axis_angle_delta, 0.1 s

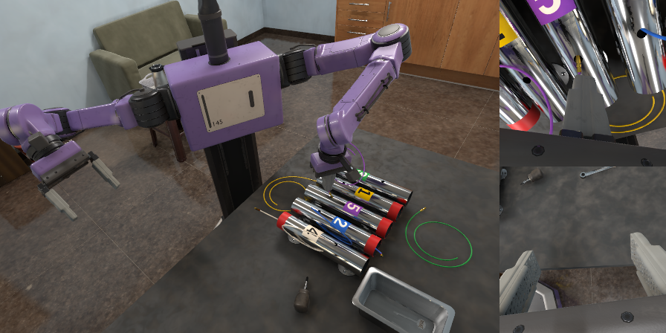R 410 -393 309, 58 40 -71, 57 -82 0, 94. L 418 168 103, -12 1 -99, -10 -99 0, 0. Base. Camera 959 -167 737, -74 17 -65, 33 94 -13

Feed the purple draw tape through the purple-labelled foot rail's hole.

right position: 0.0 0.0 0.0
left position: 1.3 0.3 -1.1; rotation: 0.03 -0.99 0.17 3.0
base: 0.0 0.0 0.0
